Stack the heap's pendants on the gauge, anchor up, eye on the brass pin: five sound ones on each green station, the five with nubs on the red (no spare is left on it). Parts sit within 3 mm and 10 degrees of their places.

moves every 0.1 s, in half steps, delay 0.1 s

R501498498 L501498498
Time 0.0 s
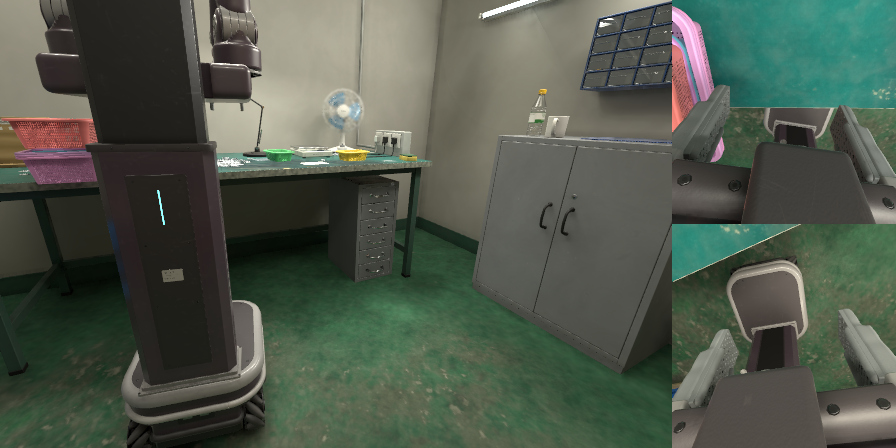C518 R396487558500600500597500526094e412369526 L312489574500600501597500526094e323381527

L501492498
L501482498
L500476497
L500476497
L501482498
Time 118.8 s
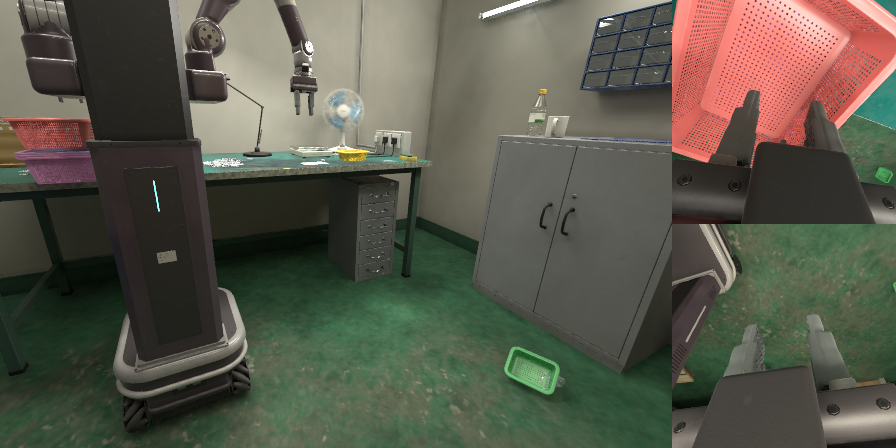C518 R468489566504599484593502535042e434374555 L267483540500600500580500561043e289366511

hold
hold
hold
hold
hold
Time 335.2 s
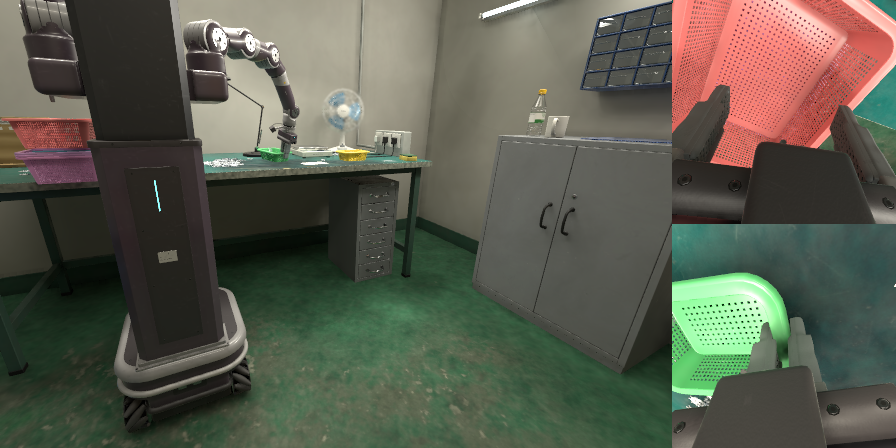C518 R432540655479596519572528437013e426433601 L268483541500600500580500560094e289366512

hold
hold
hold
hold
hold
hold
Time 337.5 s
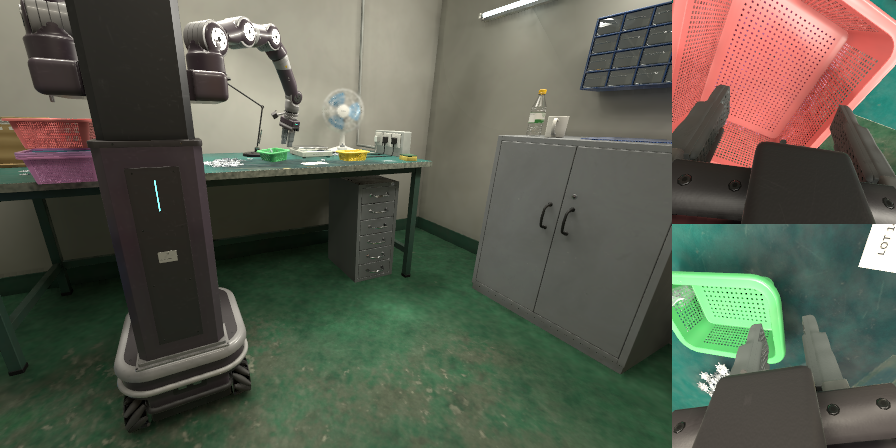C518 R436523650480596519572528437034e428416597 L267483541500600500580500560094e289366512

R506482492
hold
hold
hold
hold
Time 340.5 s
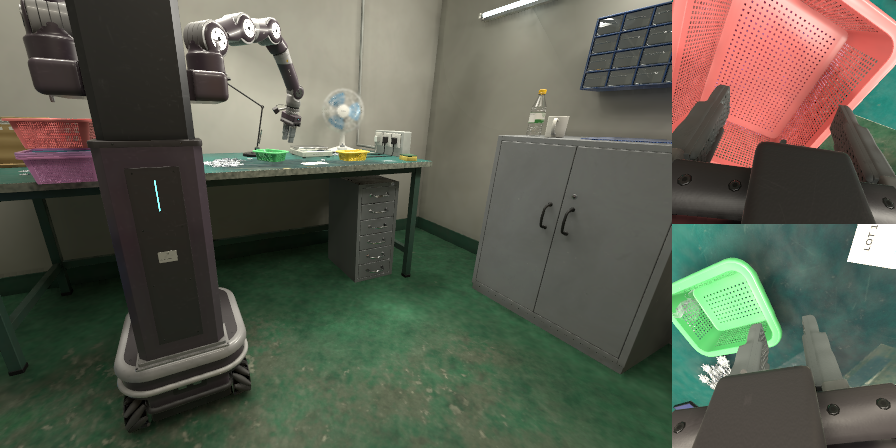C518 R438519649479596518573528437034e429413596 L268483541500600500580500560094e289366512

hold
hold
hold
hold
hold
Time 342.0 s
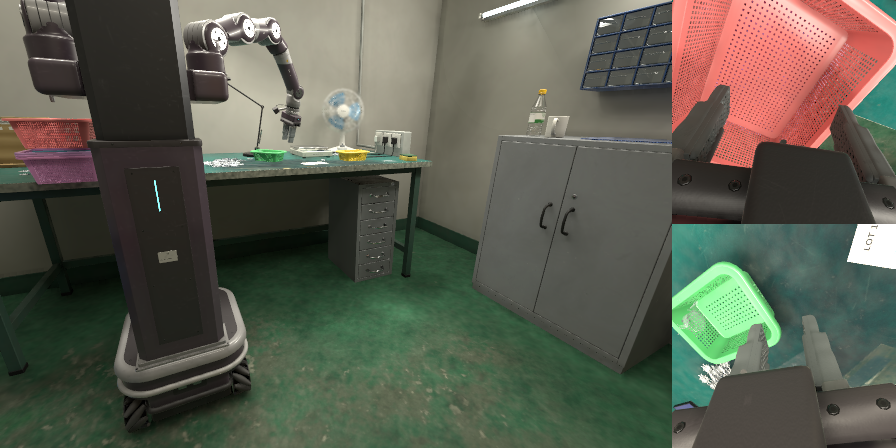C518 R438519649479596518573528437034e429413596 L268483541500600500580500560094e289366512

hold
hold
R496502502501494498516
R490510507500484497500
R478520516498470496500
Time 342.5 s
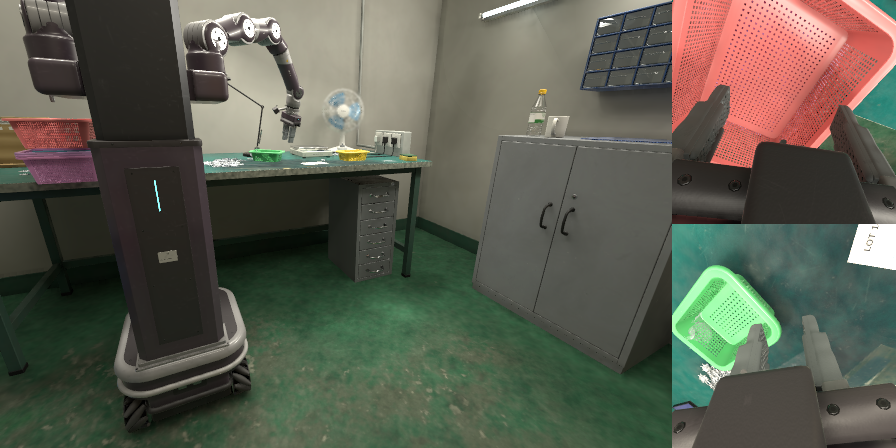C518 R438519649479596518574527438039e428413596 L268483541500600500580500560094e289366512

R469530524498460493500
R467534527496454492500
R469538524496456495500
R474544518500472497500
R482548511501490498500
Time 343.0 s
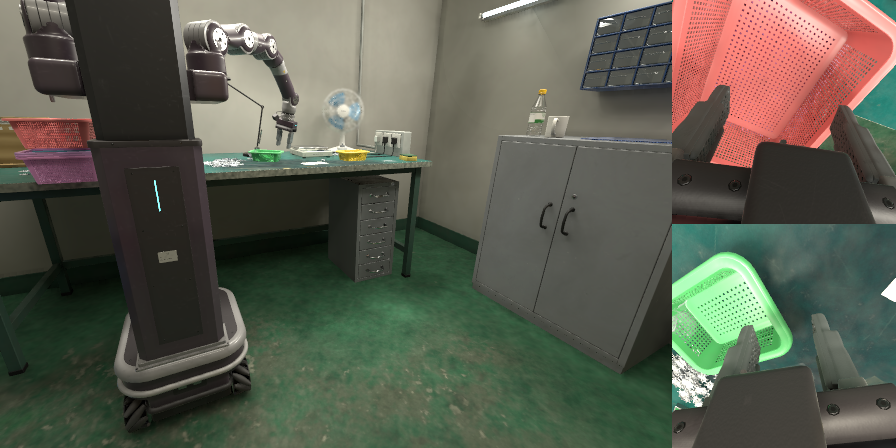C518 R430528656480598507592521468050e423427602 L267483541500600500580500560094e289366512

R486546505500498500500
R489540502
R493528500
R496516499
R498506499
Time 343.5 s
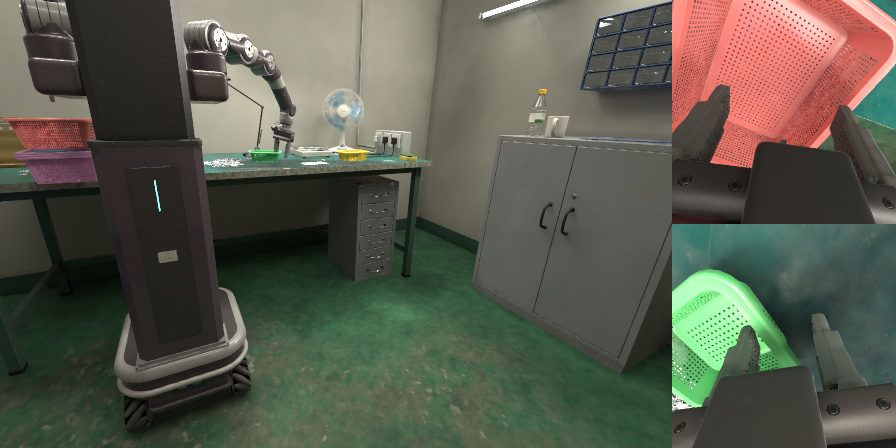C518 R427540658480598506594521472050e421440603 L268483541500600500580500560094e289366512

hold
hold
hold
hold
hold
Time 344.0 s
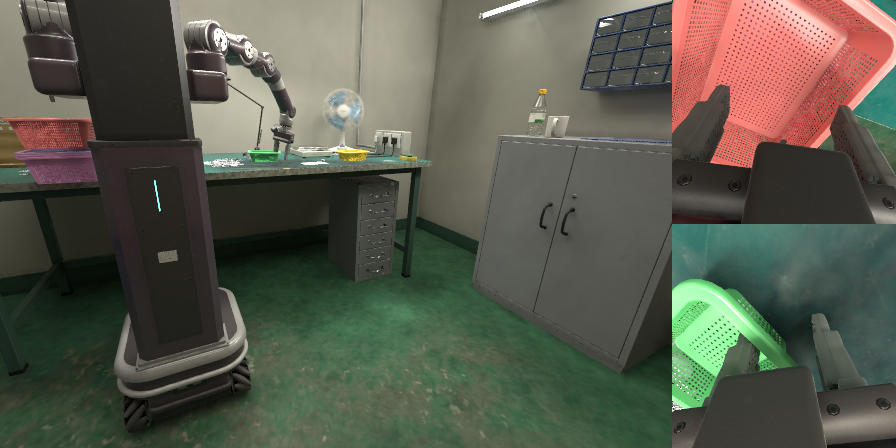C518 R427541658480598506594521472050e421441603 L268483541500600500580500560094e289366512

R500498497501500498495
hold
R498496499500500500495
hold
R500498497500500500495
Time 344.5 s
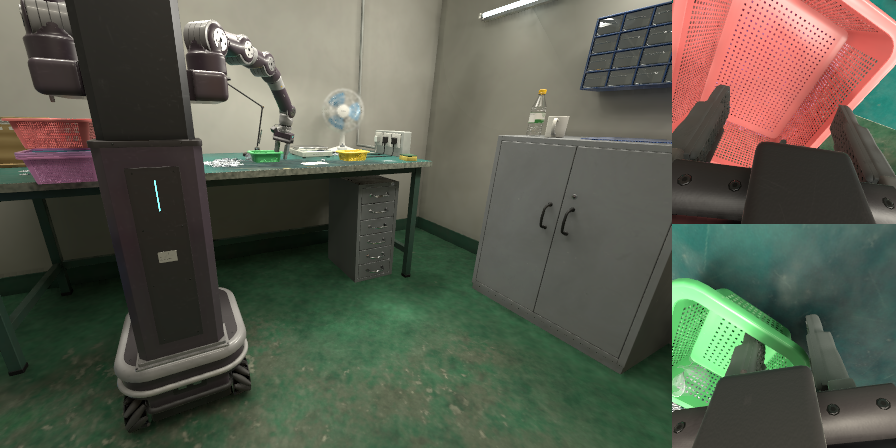C518 R427541658480598506594521472040e420440603 L267483541500600500580500560094e289366512

R500498497
R500498497500500500495
hold
R498496499500500500495
R498496499
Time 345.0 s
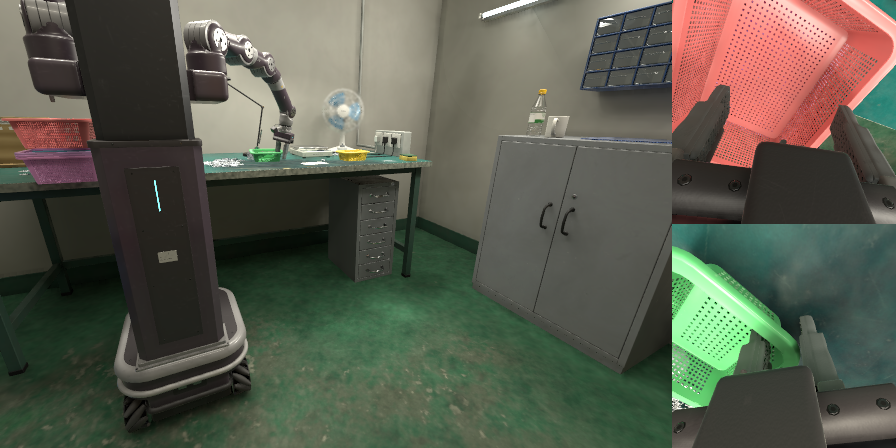C518 R427541658480598506594521472030e420441603 L268483541500600500580500560094e289366512

R500498497500500500495
R500498497
R500498497500500500495
hold
R500498497501500498495
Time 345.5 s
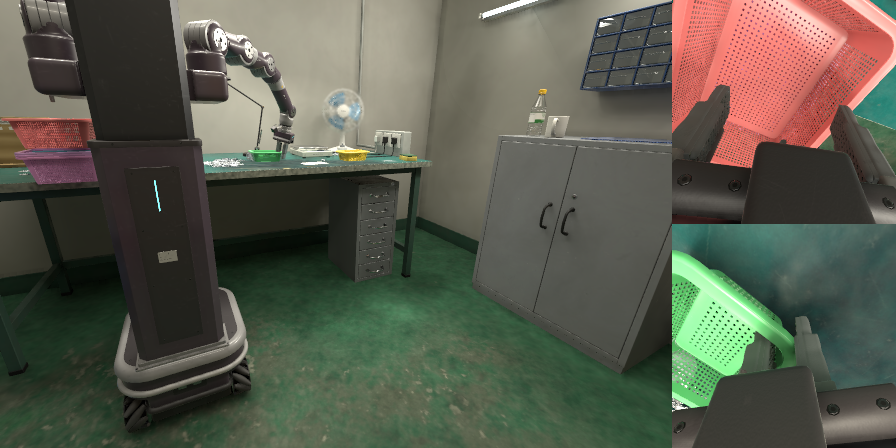C518 R427540658479598506594522472022e421441603 L268483541500600500580500560094e289366512

hold
hold
hold
hold
R500500497500500497505
hold
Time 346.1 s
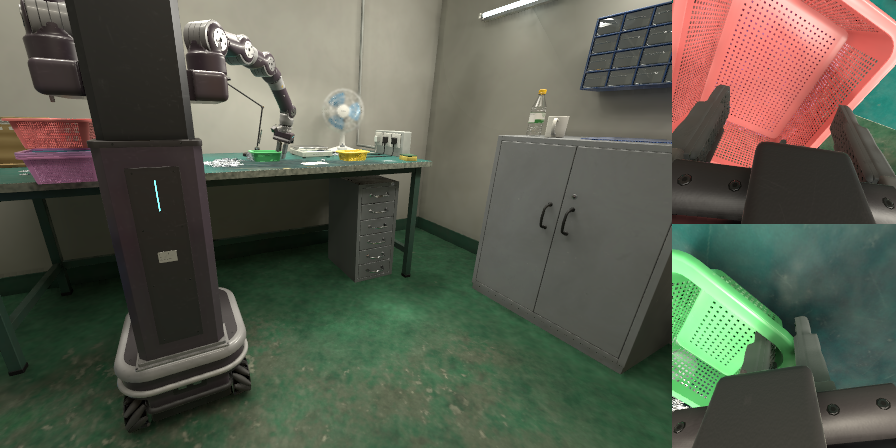C518 R427540658479598507593522472022e421440603 L267483541500600500580500560094e289366512

hold
hold
hold
hold
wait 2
R503498500500502497500
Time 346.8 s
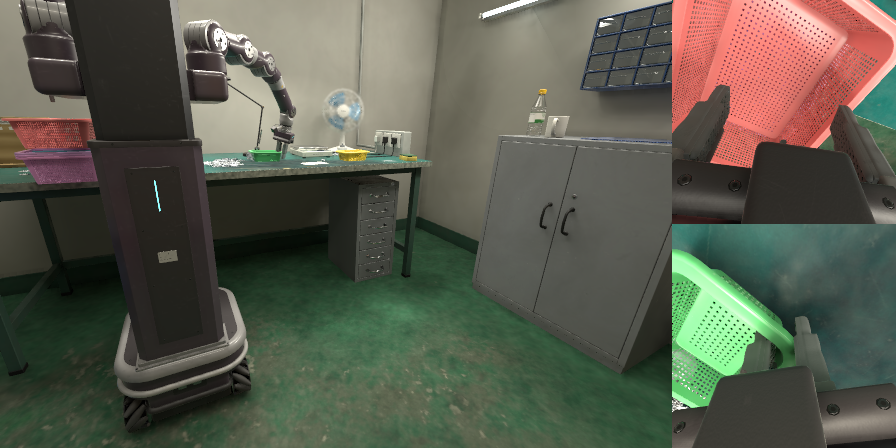C518 R426540658479598507593522472022e421440603 L267483541500600500580500560094e289366512

R506498499500504497500
R513500500500508497500
R520500500500514497500
R523500503500518497500
R523500503500520497500
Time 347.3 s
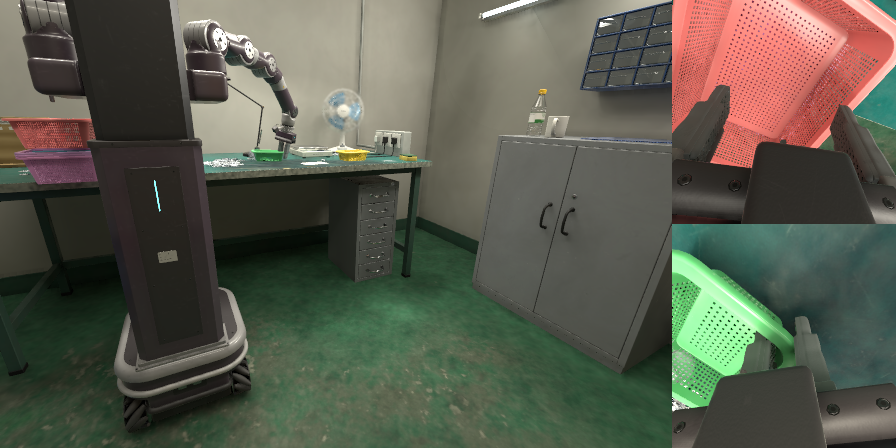C518 R430540658479597508591522465022e422441603 L267483541500600500580500560094e289366512

R526500502500520497500
R526500502500522497500
R520500500500524497500
R514500498498526496500
R505498496498532496500
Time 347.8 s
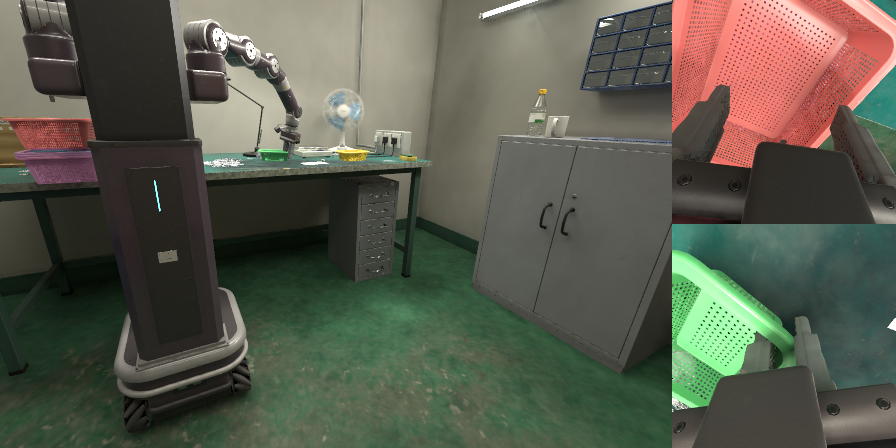C518 R436540659481597512582522448022e425442602 L268483541500600500580500560094e289366512

R495500496500538497500
R488500496498540499500
R486498495497538498500
R484498495497538498500
R482500497498540499500
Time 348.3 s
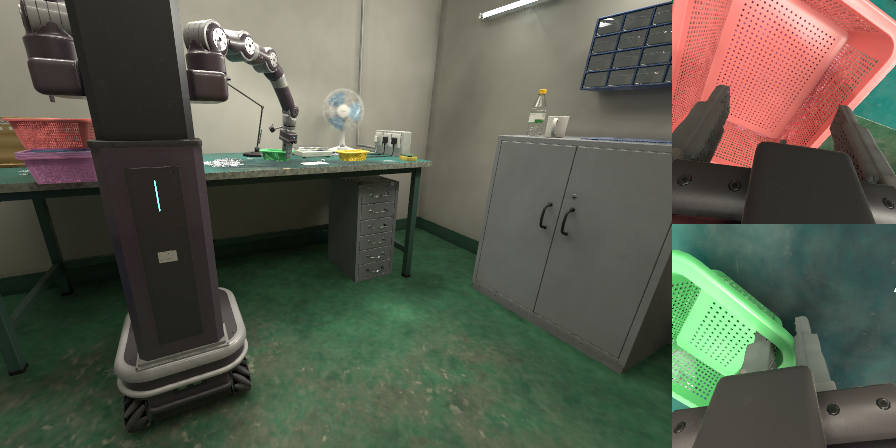C518 R434540659487598517560522423022e424437602 L267483541500600500580500560094e289366512

R482500497498540499500
R480500500497538498500
R479500501497538498500
R478500503498538499500
R476500505498538499500
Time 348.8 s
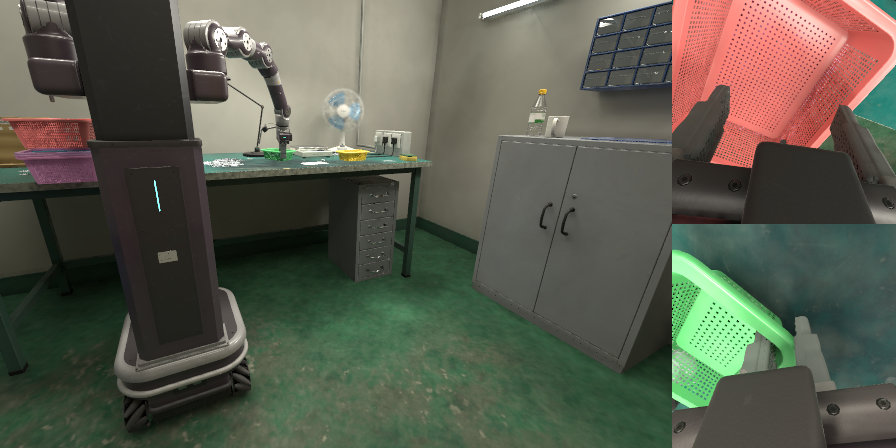C518 R429540660494598521529522407022e419432604 L267483541500600500580500560094e289366512

R478500503497536500500
R483498490497526500500
R487500475
R491500466497500500500
R492500461497494500500
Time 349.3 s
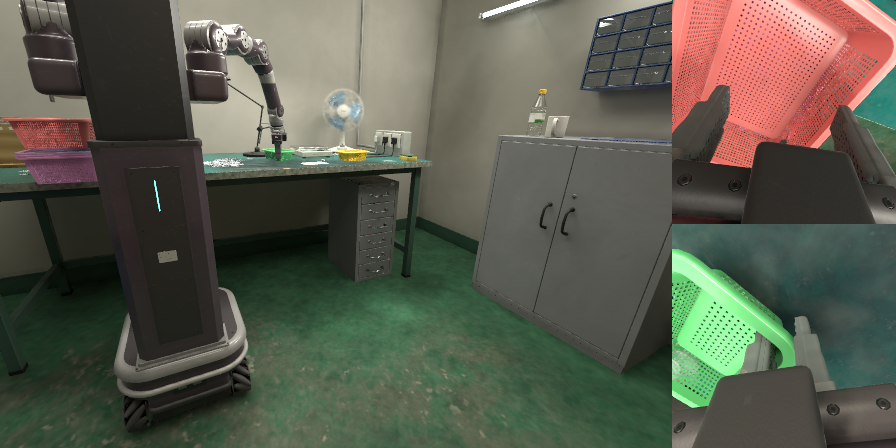C518 R424540658499597523507523403022e414429605 L267483541500600500580500560094e289366512

R495500461496490499500
R496500462496490499500
R497500465496490502500
R497500470497492500500
R497500480497494500500
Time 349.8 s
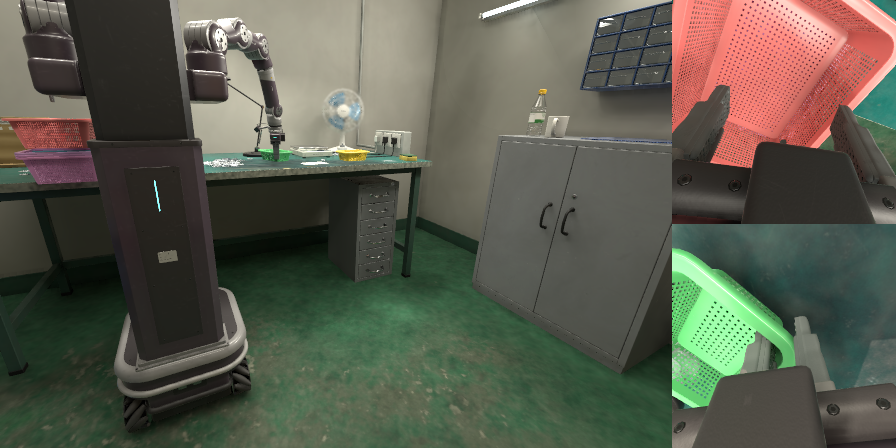C518 R423540649498597522514522404021e415424603 L267483541500600500580500560094e289366512

R498500486
hold
hold
hold
hold
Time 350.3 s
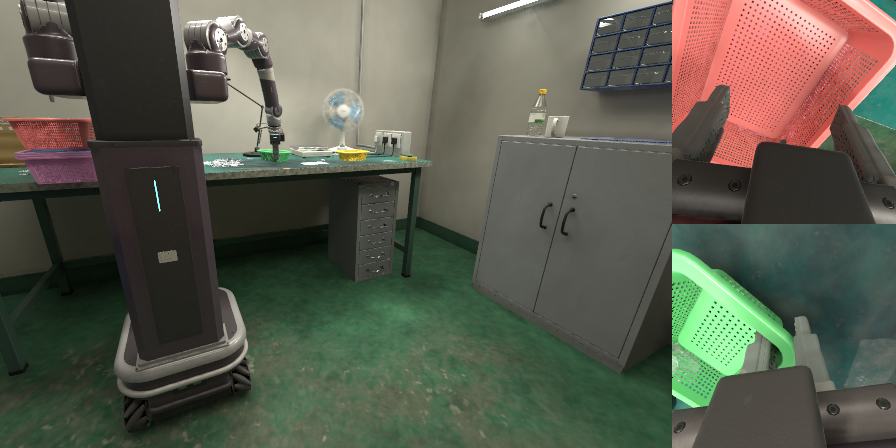C518 R423540648497598522516522404021e415423603 L267483541500600500580500560094e289366512

hold
R499500494497500500505
hold
hold
hold
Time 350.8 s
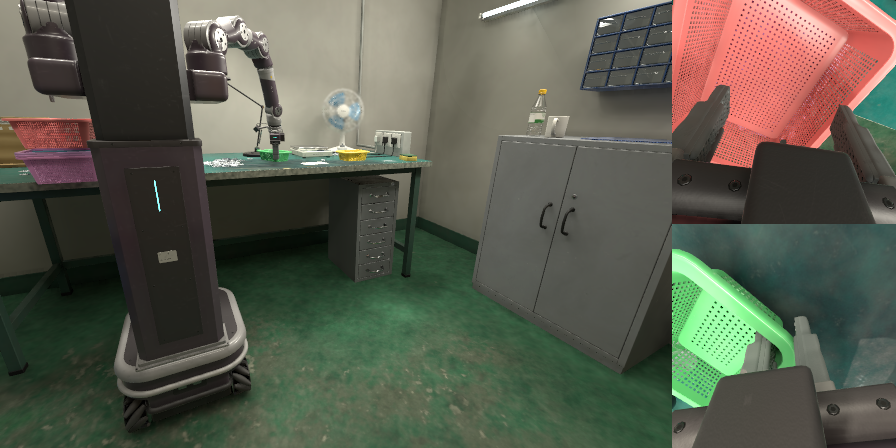C518 R423540648497598522516522404021e415423603 L267483541500600500580500560094e289366512

hold
hold
hold
hold
hold
hold
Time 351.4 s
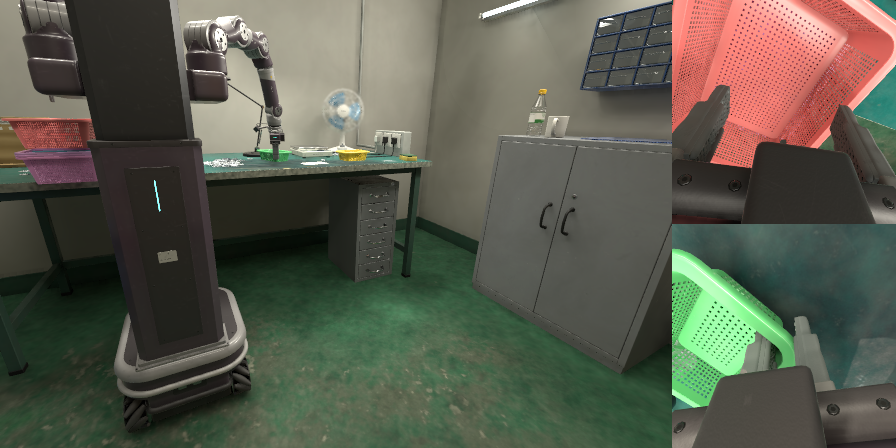C518 R423540648497598522516522404021e416423603 L267483541500600500580500560094e289366512

hold
hold
hold
hold
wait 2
R501502496497500500511
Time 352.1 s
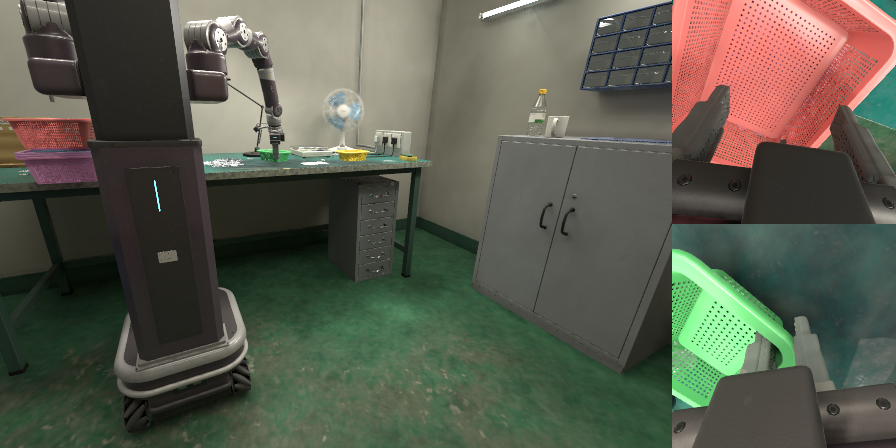C518 R423540648497598522516522404021e415423603 L267483541500600500580500560094e289366512

hold
hold
hold
hold
hold
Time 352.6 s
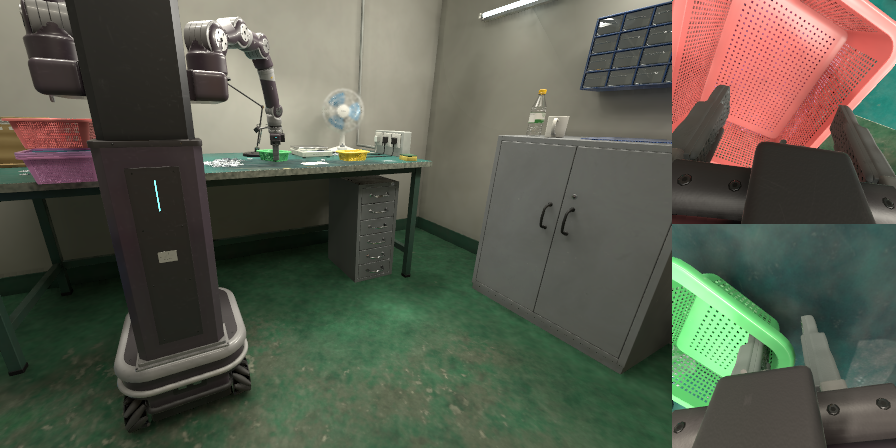C518 R423541647497598520516521404032e416424603 L268483541500600500580500560094e289366512

hold
hold
hold
hold
hold
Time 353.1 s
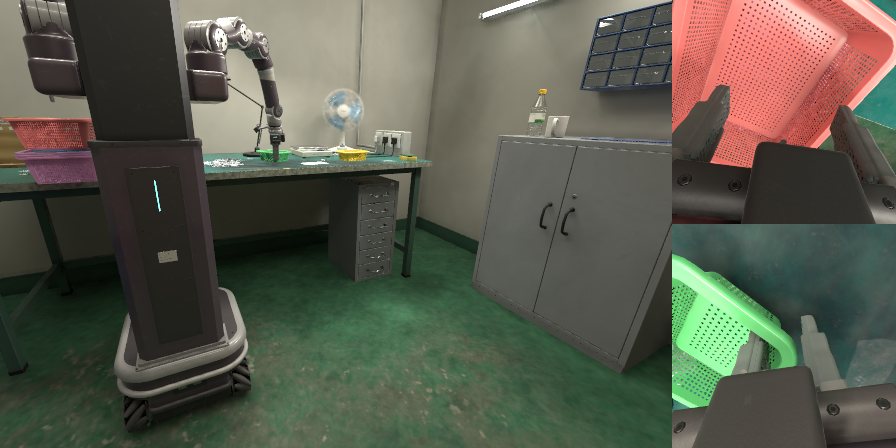C518 R423541647497598520516521404032e416424603 L267483541500600500580500560094e289366512

hold
hold
hold
hold
hold
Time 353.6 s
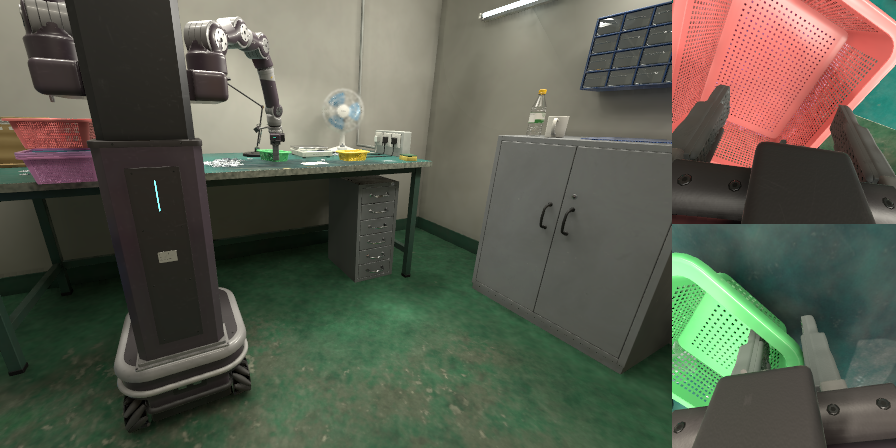C518 R423541647497598520516521404032e416424603 L267483541500600500580500560094e289366512

hold
hold
hold
hold
hold
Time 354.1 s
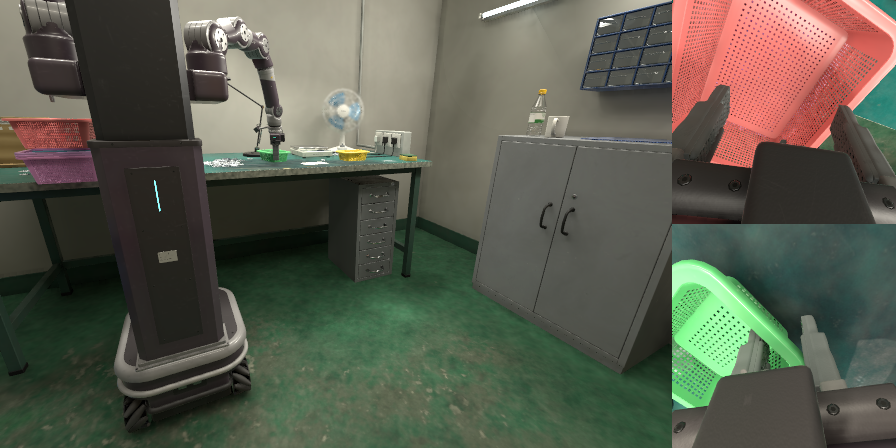C518 R423541647497598520516521404032e416424603 L267483541500600500580500560094e289366512

hold
hold
hold
hold
hold
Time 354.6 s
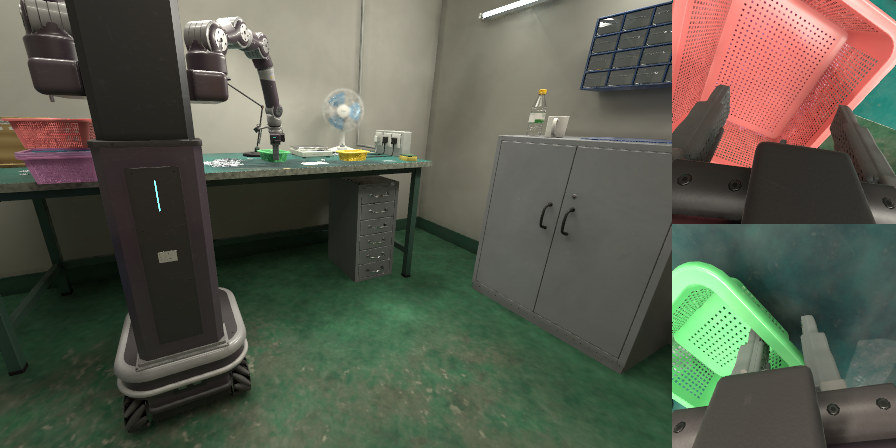C518 R423541647497598520516521404032e416424603 L267483541500600500580500560094e289366512

R498496499500500500495
hold
R500498497501500498495
hold
R500498497500500500495
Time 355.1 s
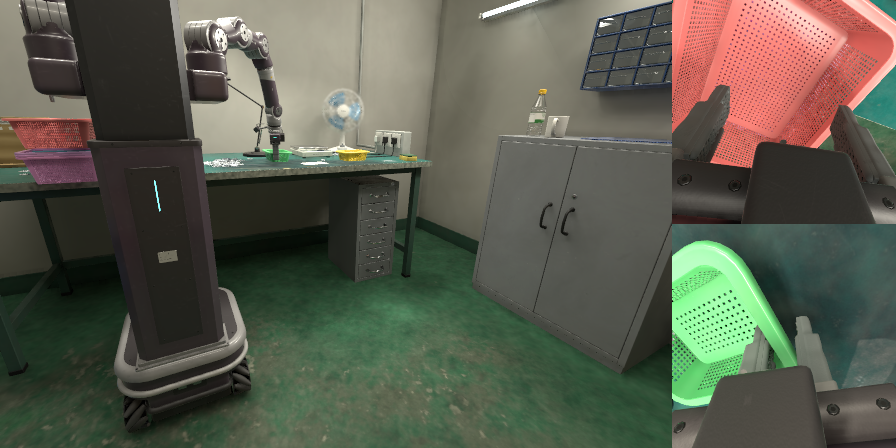C518 R423541647497598521516521404024e415424603 L267483541500600500580500560094e289366512

hold
R500498497502500501495
hold
R500498497500500500495
hold
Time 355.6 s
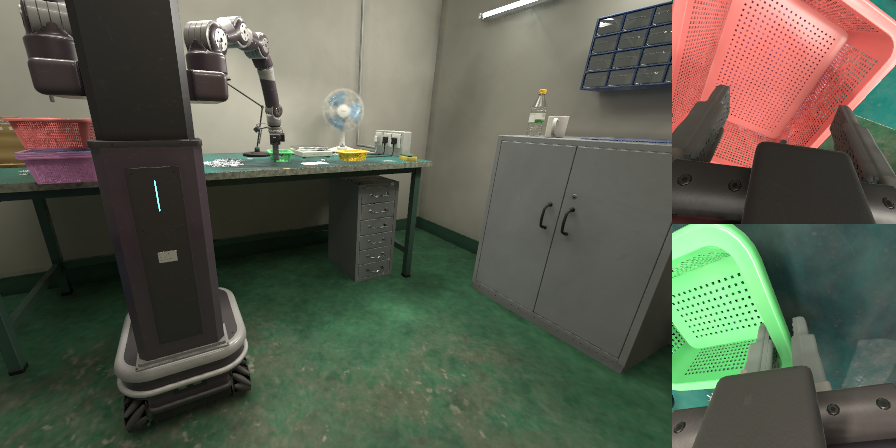C518 R423541647497598521516521404018e416424603 L267483541500600500580500560094e289366512

hold
hold
R500498497500500500505
hold
hold
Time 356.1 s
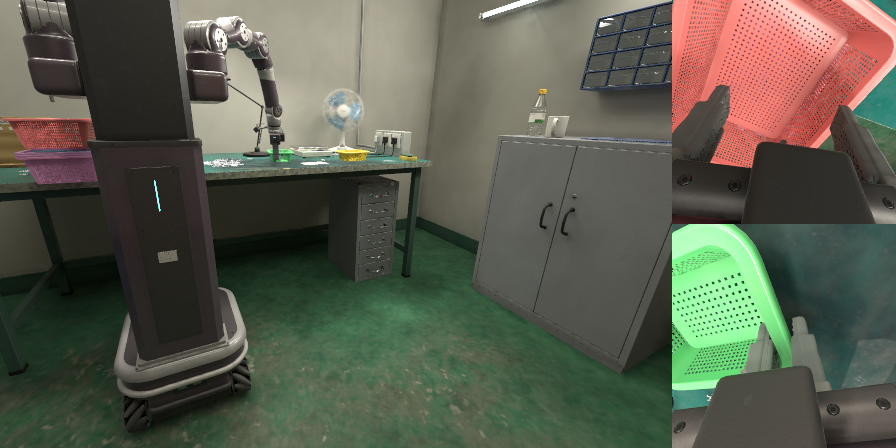C518 R423541647497598521517521404017e415424603 L267483541500600500580500560094e289366512

hold
hold
hold
hold
hold
hold
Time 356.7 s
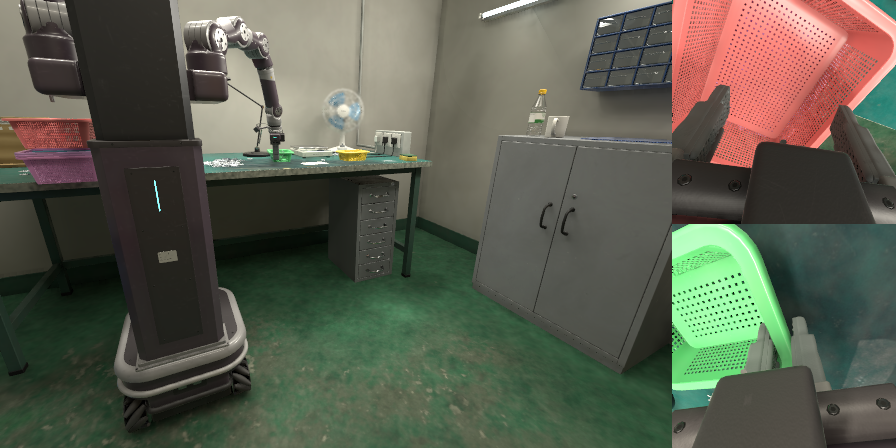C518 R423540648497598521516522404017e416424603 L267483541500600500580500560094e289366512

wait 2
R500496497499500502492 L510500503501504498492
R500494497 L525500507504508498500
R500492497 L548500516505516496492
R500488497 L567502524508522496500
R498484499 L577502528508526496492
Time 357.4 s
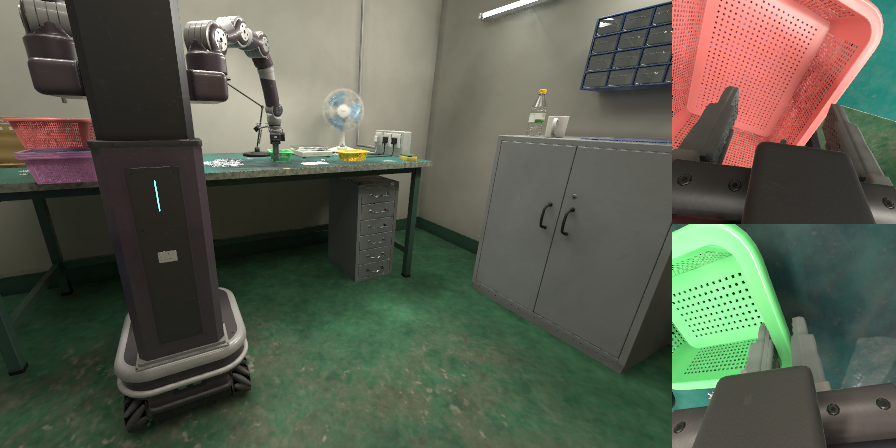C518 R423540647496598521516521404017e416423602 L275483544502600503585497553079e292366512

R498482499 L578502529509526494500
R498480499 L578502529509526494492
R500480497500498497500 L578502529509526494500
R500482497498486496500 L578502529511526496492
R500482497496472495500 L578502529511526496500
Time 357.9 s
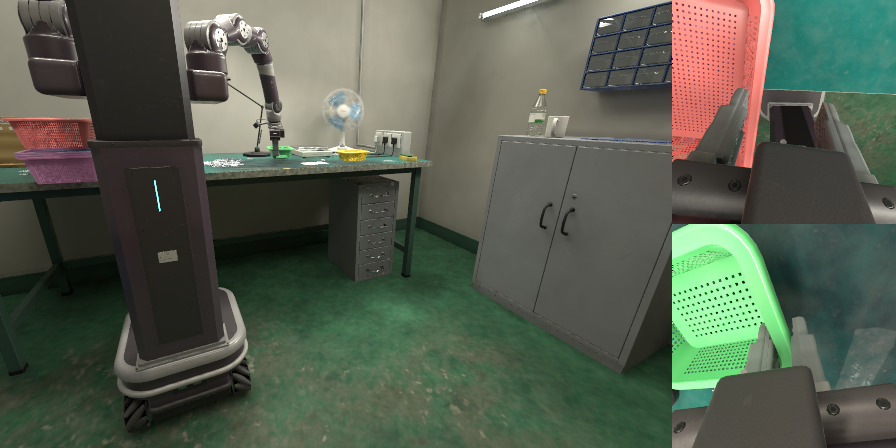C518 R423535647497598520518521404017e415419602 L297484553506599509595491531055e300366515

R500482497495454494500 L579506532511528496495
R498482496493440492500 L579510532511528496500
R499482494493436492500 L577514531511526496500
R499482494493436492500 L575516530512526497500
R499482494493434492500 L575518530512526497500
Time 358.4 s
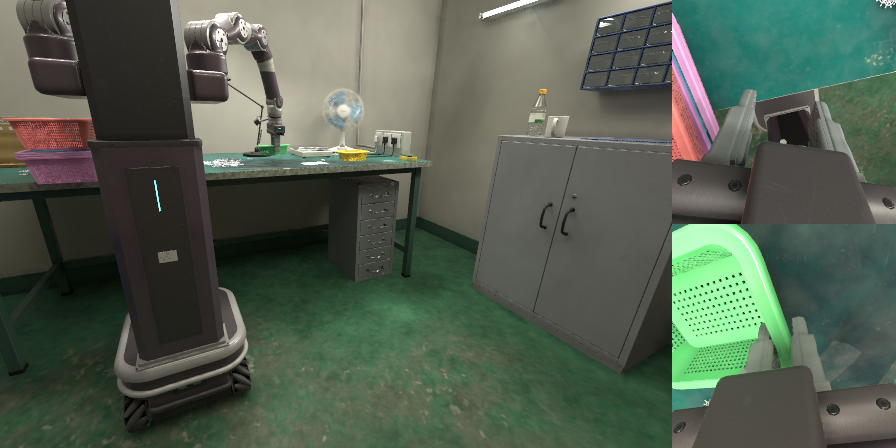C518 R423531647495599513563513423017e415417602 L318488562511598516599488506050e309369520

R499482494494434495500 L575520530512526497500
R498482493494434498500 L575522530512526497500
R498482493494434498500 L574524528514526498500
R496482492494434498500 L574526528514526498500
R496482489496434499500 L574528528514526498500
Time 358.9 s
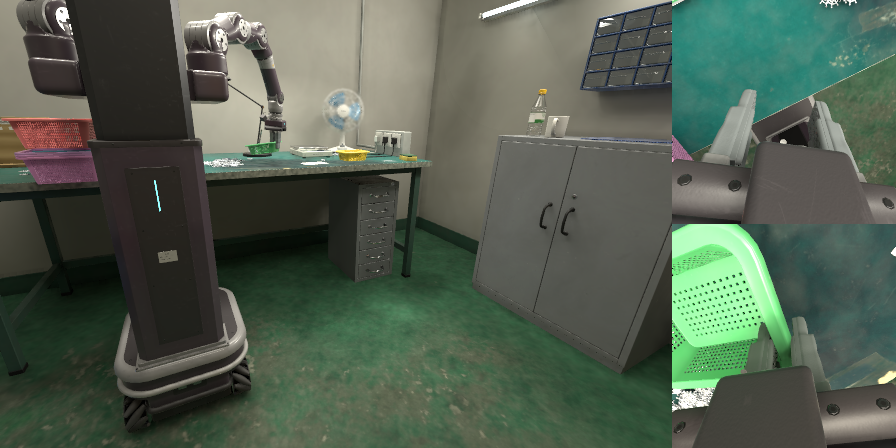C518 R423527646494600504597506475017e414415602 L338495570516596523597488480050e319377524

R497484488494434501500 L573530530514526498500
R495486486493434502500 L571530529514526501500
R494486485495434504500 L572530527514524501500
R494486485495434506500 L574532528514524501500
R495488484495434506500 L573532530514524501500
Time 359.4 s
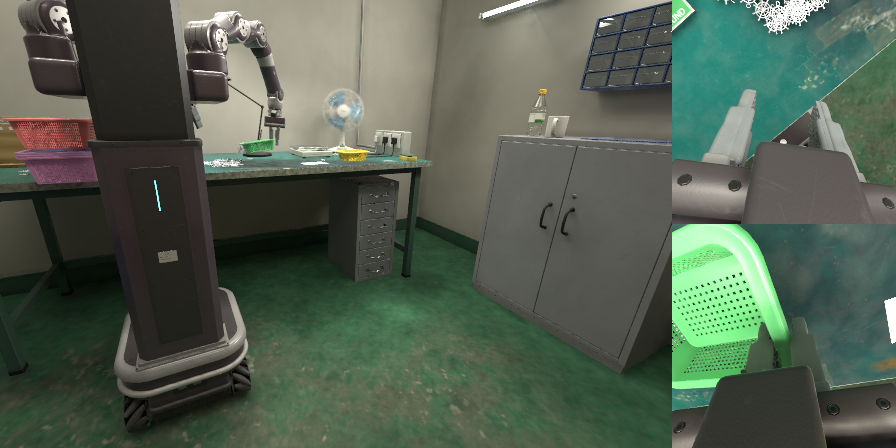C518 R422523643493600495593508536017e414414601 L358504578521593530590493457050e328390527

R495488484497434508500 L571530529514524501500
R493488482496434509500 L572530527513520500500
R493488482494436511500 L571530526510516500500
R495488486496442509500 L565528524507510500500
R496490489497450510500 L554524521
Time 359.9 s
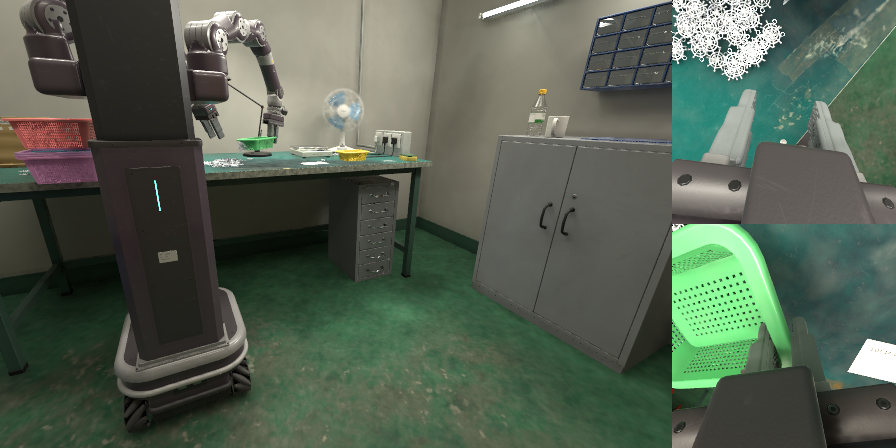C518 R420521639492599485554517582017e413413601 L377513586525590535581500441050e339402532

R497492490497464508500 L539516515
R496494492499478504500 L524508508
R496494495 L510502503
R498496496500498500500 L503500500
hold
